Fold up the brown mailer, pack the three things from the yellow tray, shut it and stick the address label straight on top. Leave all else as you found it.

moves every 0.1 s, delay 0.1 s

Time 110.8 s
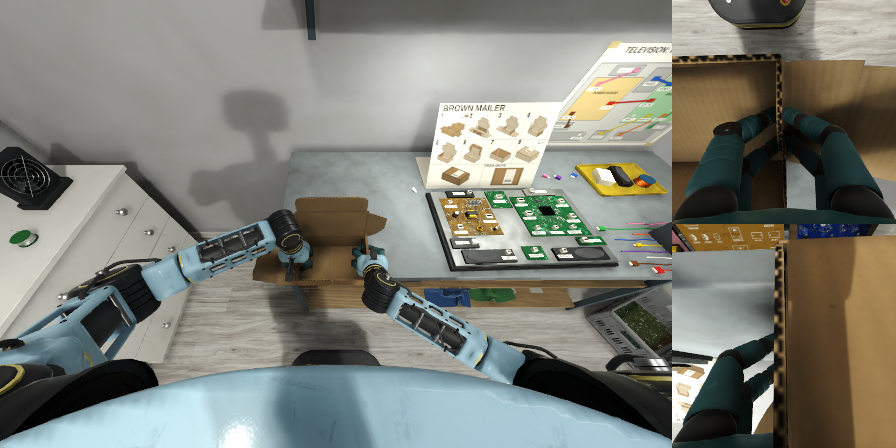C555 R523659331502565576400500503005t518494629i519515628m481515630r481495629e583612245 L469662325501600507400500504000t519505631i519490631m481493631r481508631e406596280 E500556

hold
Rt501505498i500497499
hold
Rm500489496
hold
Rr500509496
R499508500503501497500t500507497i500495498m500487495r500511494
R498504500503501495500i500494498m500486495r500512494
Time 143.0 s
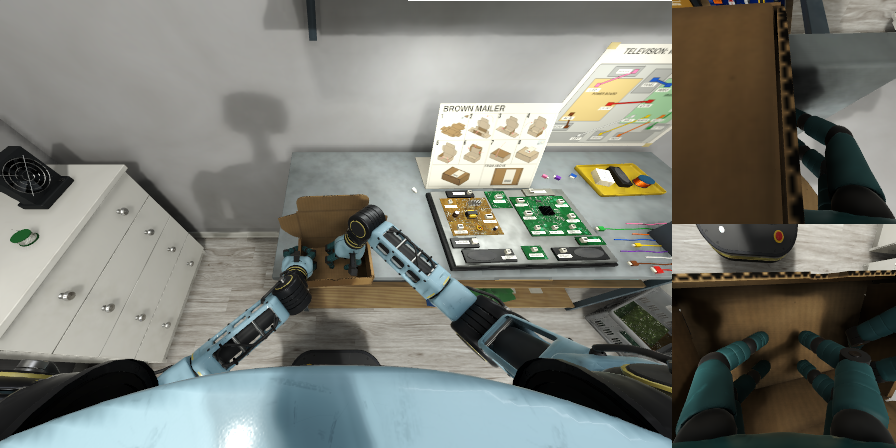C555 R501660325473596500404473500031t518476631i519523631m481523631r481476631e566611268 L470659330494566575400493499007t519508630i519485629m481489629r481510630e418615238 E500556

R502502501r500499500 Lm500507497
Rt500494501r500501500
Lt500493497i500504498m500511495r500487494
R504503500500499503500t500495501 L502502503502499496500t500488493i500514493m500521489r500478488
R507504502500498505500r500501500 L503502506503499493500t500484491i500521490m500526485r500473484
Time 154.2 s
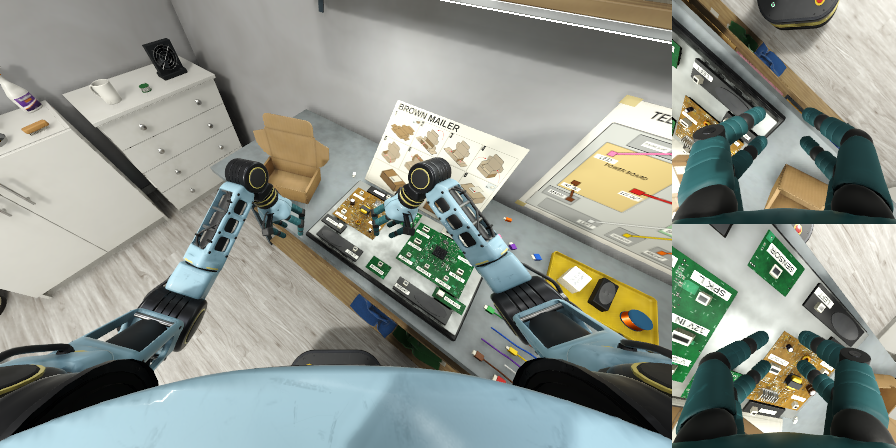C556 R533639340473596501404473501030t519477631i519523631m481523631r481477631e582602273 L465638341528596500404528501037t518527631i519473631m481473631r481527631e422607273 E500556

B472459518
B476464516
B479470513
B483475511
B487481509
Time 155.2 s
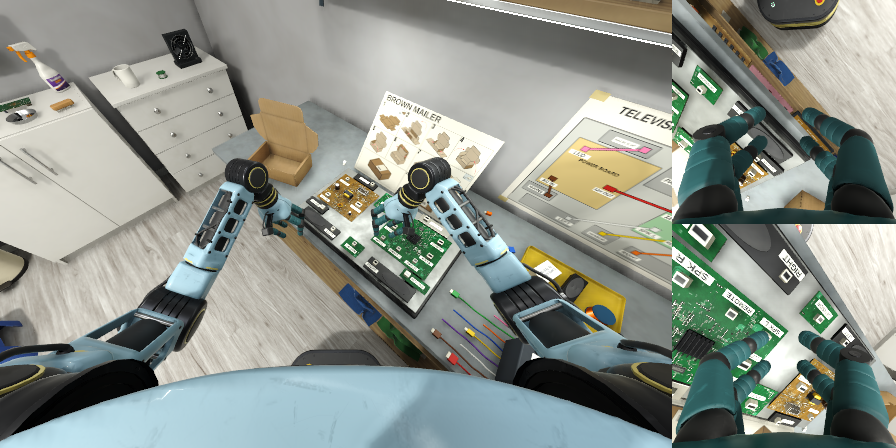C556 R533639340473596501404473501030t519477631i519523631m481523631r481477631e582602273 L465639341528596500404528501037t518527631i519473631m481473631r481527631e422607273 E500556

hold
hold
hold
hold
hold
R524498495499506499500t500494500i500506500m500507500r500494500 L489495497501500503500
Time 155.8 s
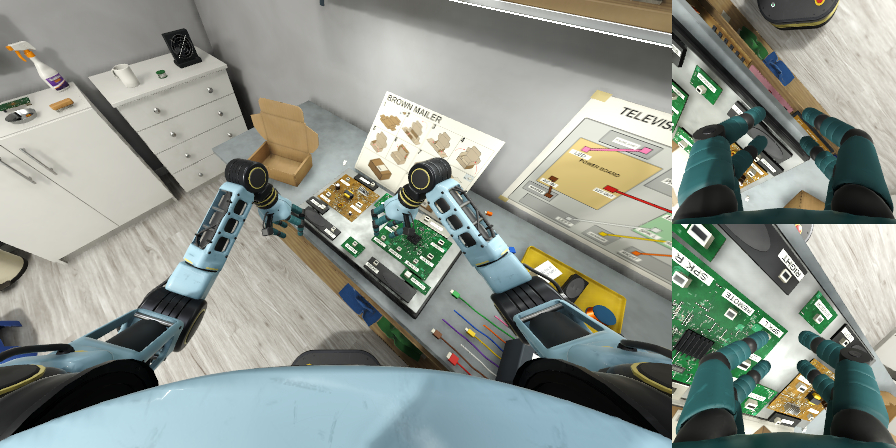C556 R533639340473596501404473501030t519477631i519523631m481523631r481477631e582602273 L465639341528596500404528501037t518527631i519473631m481473631r481527631e422607273 E500556

R549497490498512497500t500487500i500514500m500514500r500487500 L478491495502500506500
R569495486498517496500t500488500 L469488493503500509500e478494498
R576495485498519495500 L467487493503500510500e471490499
R578495485497519495500r500496500 L467487493503500510500e467486500
R578496486497519495500 L467488494502500510500e466484500
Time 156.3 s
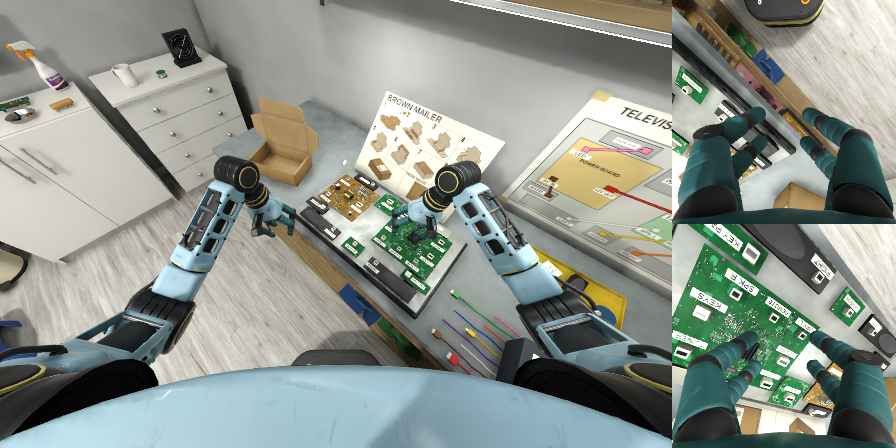C556 R554638336477597503405477520056t519464631i519536631m481535631r481465631e595600263 L456635340518598504402518502037t518527631i519473631m481473631r481527631e413605272 E500556

R578496486497519495500 L469488494502499510500e468482500
R578496485497520495500 L471489494502499510500e470482500
R578496484497520495500 L475490494503500510500e472481501
R578497483497520495500 L477491495503500509500e474481501
R578497483497519495500 L480493496e478483501
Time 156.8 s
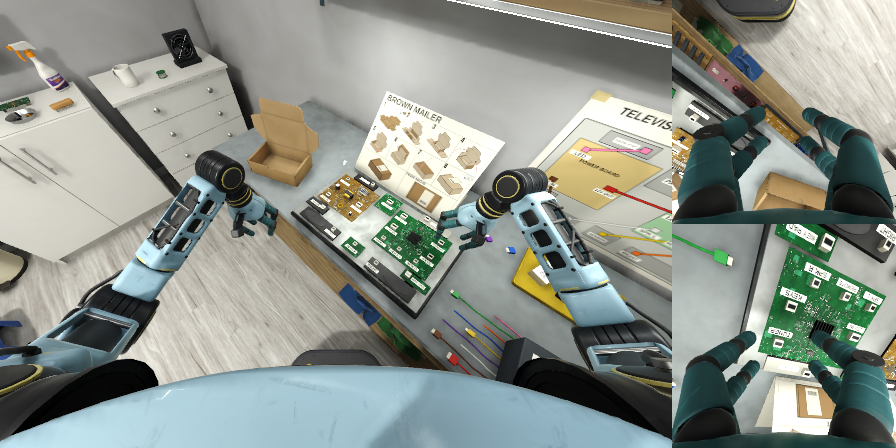C556 R586636330483598504413483545057t519464631i519537631m481536631r481464631e606593251 L444631338505600508400504502037t518527631i519473631m481473631r481527631e401598272 E500556

R578498484497519495500 L482494496e482485499
R577498484497519495500 L485495497500500502500e485487499
R577498483497520494500 L488496497e488489499
R577499482497520494500 L492497498e492492500
R577500481497520494500 L495498498
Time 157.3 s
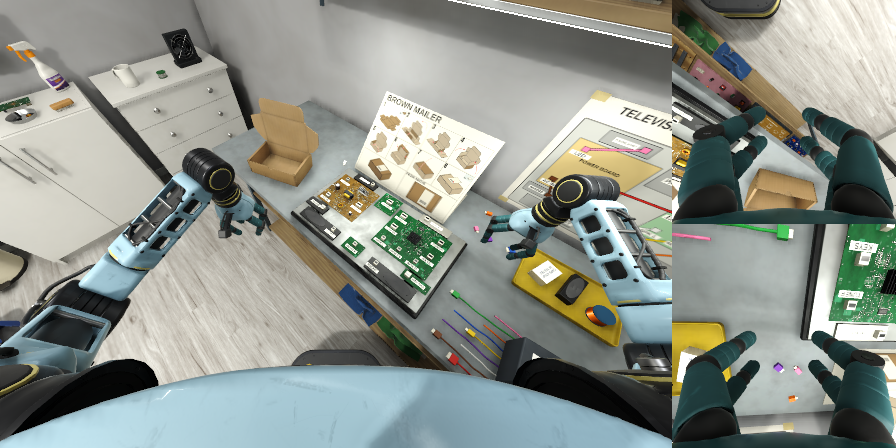C556 R617636323490599504427490568057t519464631i519537631m481536631r481464631e612587245 L437629337500600509400500502037t518527631i519473631m481473631r481527631e395593271 E500556

R577500481497520495500
R577500481497520495500 L498499499
R577501482497519494500
R573501482497518494500
R552500486498513495500
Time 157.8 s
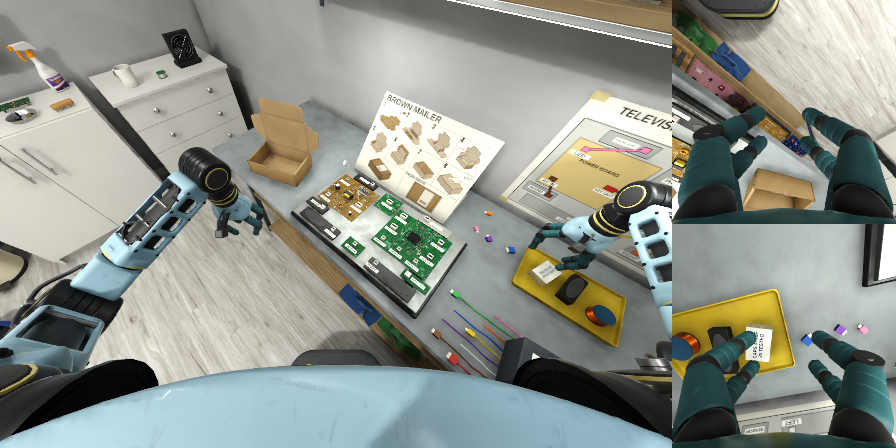C556 R649636316497600501448497585057t519464631i519537631m481536631r481464631e615581248 L436628337500600509400500502037t518527631i519473631m481473631r481527631e394592271 E500556

R529500491499508497500
hold
hold
hold
hold
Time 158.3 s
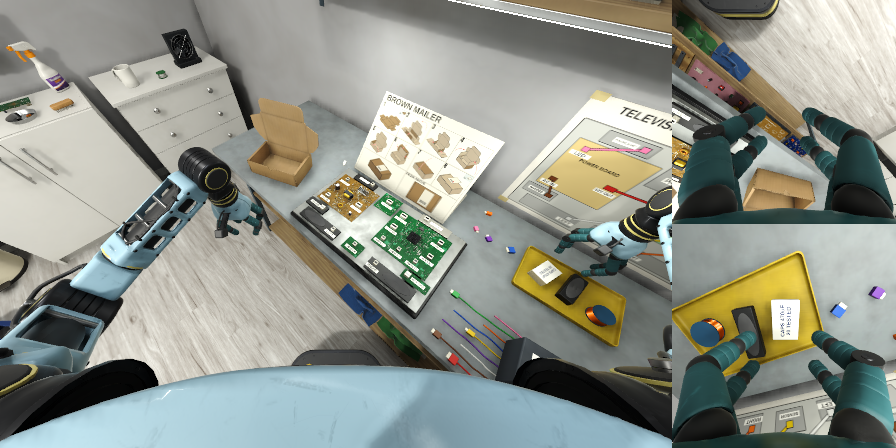C556 R659637313500600500456500590057t519464631i519537631m481536631r481464631e616579250 L436628337500600509400500502037t518527631i519473631m481473631r481527631e394592271 E500556

R499499499
hold
R498498499
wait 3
R496513498t500501500i500498500m500498500r500502500
R493527498i500499500m500499500r500501500
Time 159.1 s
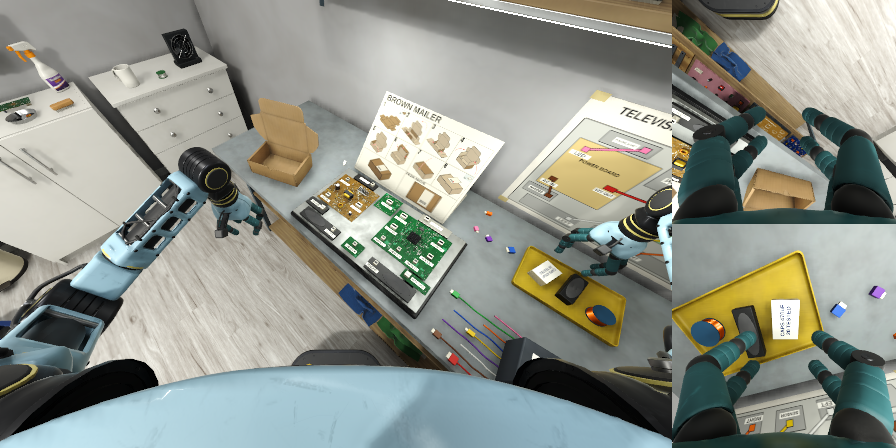C556 R659637313500600500456500590057t519464631i519536631m481536631r481464631e616579250 L436628337500600509400500502037t518527631i519473631m481473631r481527631e394592271 E500556

R491539497
R491542498
R493543498
R495541498
R497534499
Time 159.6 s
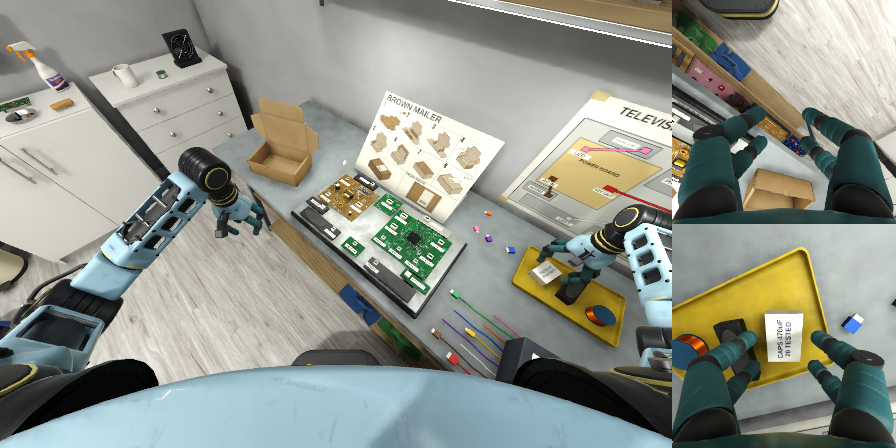C556 R656654313499600500456500590055t519464631i519536631m481535631r481464631e612585252 L436628337500600509400500502037t518527631i519473631m481473631r481527631e394592271 E500556

R498524499
R498513499
R498506499
hold
hold
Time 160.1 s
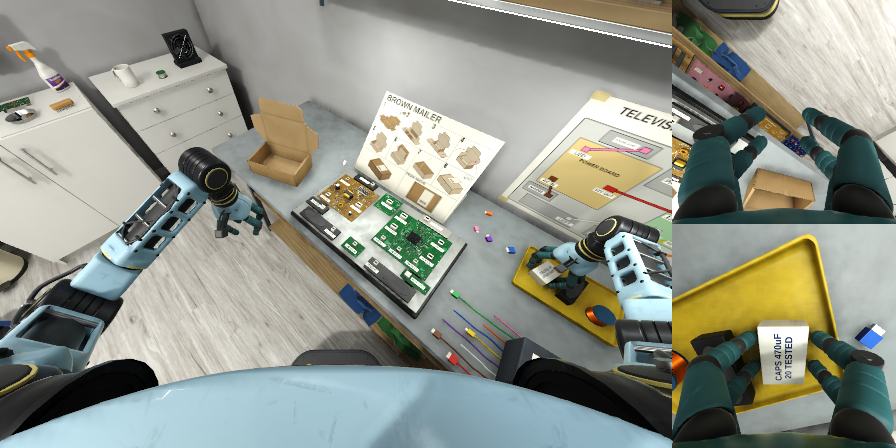C556 R656661313500600500456500590055t519464631i519536631m481535631r481464631e610587254 L436628337500600509400500502037t518527631i519473631m481473631r481527631e394592271 E500556

hold
Rt500505500i500495500m500495500r500505500
hold
Rt500505500i500495500m500495500r500505500
Rt500505500i500495500m500495500r500505500
Rt500502500i500495500m500495500r500505500
Rt500505499i500492499m500493499r500507499
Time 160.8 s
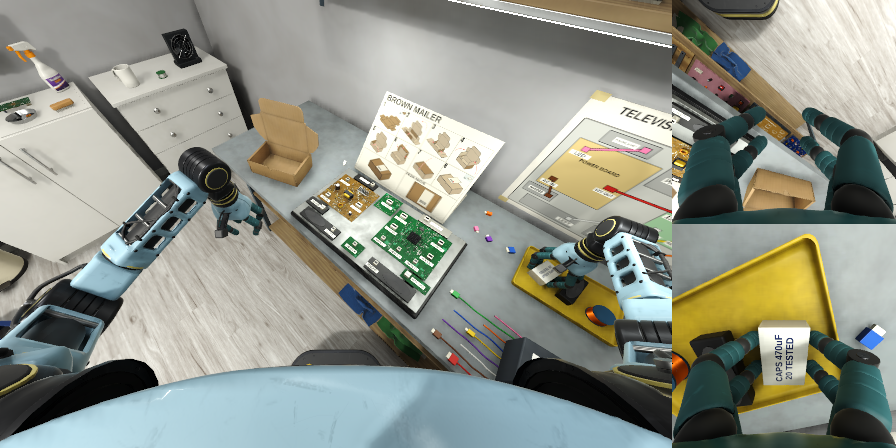C556 R656661313500600500456500590045t519470631i519531631m481530631r481469631e610587254 L436628337500600509400500502037t518527631i519473631m481473631r481527631e394592271 E500556

Rt500514496i500479494m500479494r500521494
Rt500523492i500467487m500467487r500533487
Rt500524492i500464485m500465486r500536485
Rm500465486r500535486
hold
Rt500522493
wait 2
R496483500
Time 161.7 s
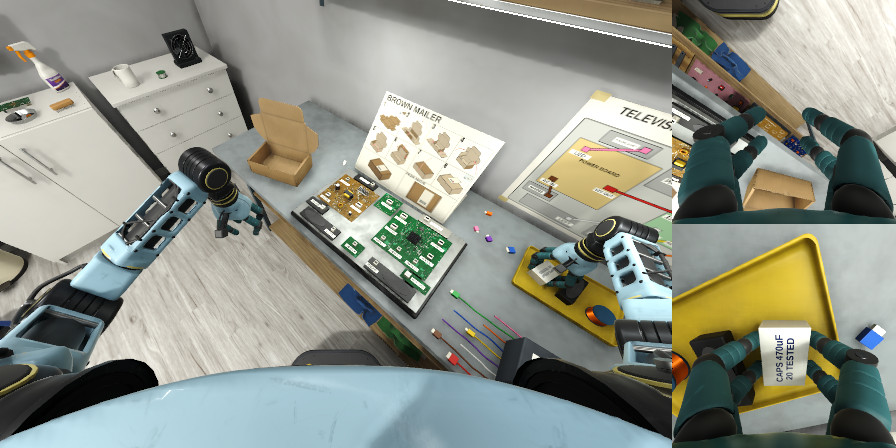C556 R656661313500600500456500590042t519472630i519530631m481529631r481471631e610587254 L436628337500600509400500502037t518527631i519473631m481473631r481527631e394592271 E500556

R492468501
R484459503
R475459504500499500500
R464464508500495500500
R455470510499490500500
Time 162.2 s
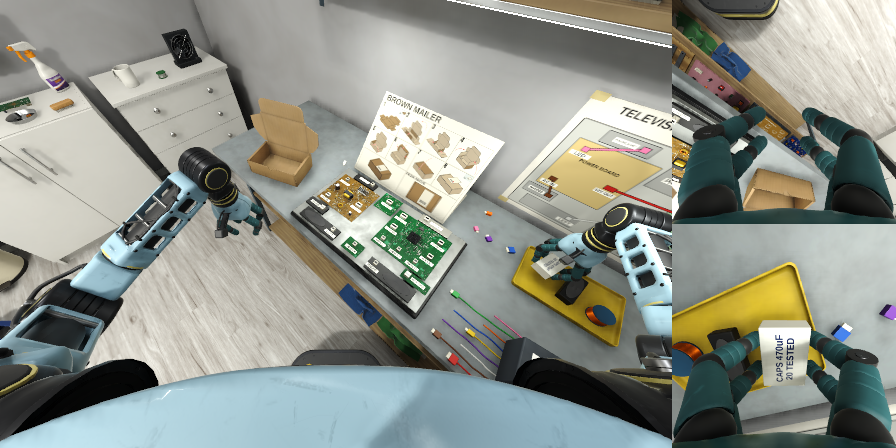C556 R649647315501600501455500589042t519472630i519530631m481529631r481471631e613585247 L436628337500600509400500502037t518527631i519473631m481473631r481527631e394592271 E500556

R444477513499486501500
R435482515499484501500
R426487518500484501500
R420490519500484501500
R417493520500484501500
